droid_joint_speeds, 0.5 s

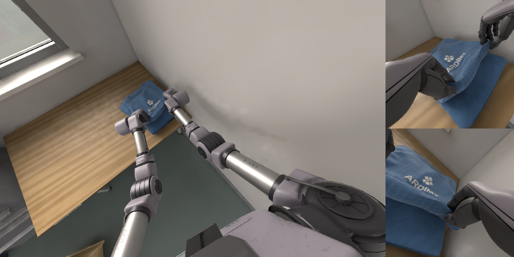R joints 42 -14 38 -6 -34 -10, 718 -95 123, 18 0 -98, 94 30 18, 3, tips 14 40 125, 21 58 126, 5 57 125, -11 51 122, -29 51 110. L joints 32 -13 59 8 -54 1, 654 76 122, -3 -32 -95, -99 11 0, 4, tips 15 -38 125, 21 -56 127, 5 -58 125, -12 -55 120, -29 -50 109. Torso joints 567. Base. Camera 210 -25 874, 33 -16 -93, -43 -90 0

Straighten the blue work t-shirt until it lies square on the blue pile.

[-0.02, 0.00, 0.03, 0.00, -0.02, -0.01, 1.00, 0.000, 0.000, 0.000, 0.000, 0.000, 0.000, 0.000, 0.000, 0.000, 0.000, 0.000, 0.000, 0.000, 0.000, 0.000, -0.01, -0.01, 0.01, 0.00, 0.00, 0.00, 1.00, 0.000, 0.000, 0.000, 0.000, 0.000, 0.000, 0.000, 0.000, 0.000, 0.000, 0.000, 0.000, 0.000, 0.000, 0.000, 0.000, 0.005, 0.002, 0.000]
